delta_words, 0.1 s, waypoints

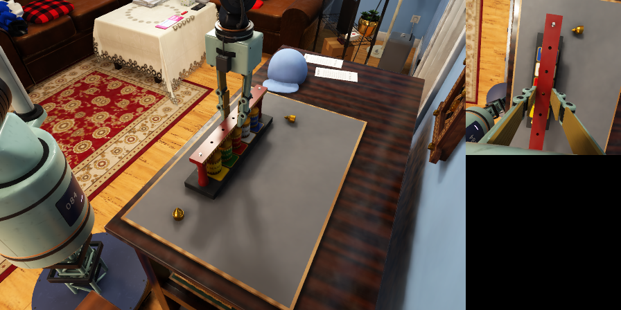R 4 549 709, 0 100 0, 87 0 -49, 39. Camera 707, 0 71 70, 100 0 0

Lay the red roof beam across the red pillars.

R down 8 tipaway 0 open 12
